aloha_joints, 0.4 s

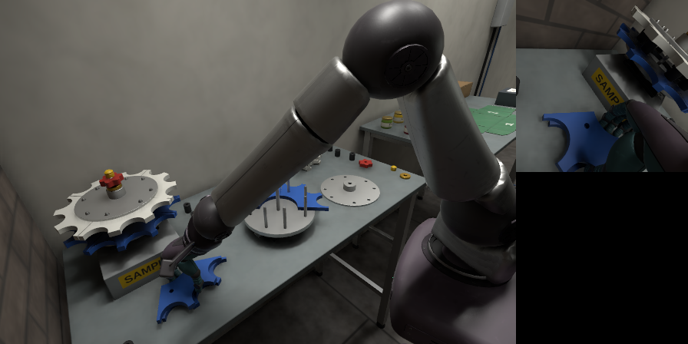R joints -51 39 -18 99 -33 13 61, 532 313 877, 0 0 -100, 99 17 0, 56, tips 15 10 125, 21 82 125, 4 80 125, -13 81 122, -27 81 109. Torso joints 645. Base. Camera 112 516 1374, 57 -67 -48, -79 -61 -8
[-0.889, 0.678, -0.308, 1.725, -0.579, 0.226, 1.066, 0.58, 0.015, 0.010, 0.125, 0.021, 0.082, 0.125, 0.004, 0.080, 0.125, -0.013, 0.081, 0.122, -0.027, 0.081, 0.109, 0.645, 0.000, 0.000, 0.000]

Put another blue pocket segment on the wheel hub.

[-0.888, 0.679, -0.306, 1.723, -0.579, 0.229, 1.065, 0.40, 0.017, 0.037, 0.120, 0.021, 0.067, 0.123, 0.004, 0.076, 0.124, -0.013, 0.077, 0.121, -0.028, 0.079, 0.109, 0.645, 0.000, 0.000, 0.000]
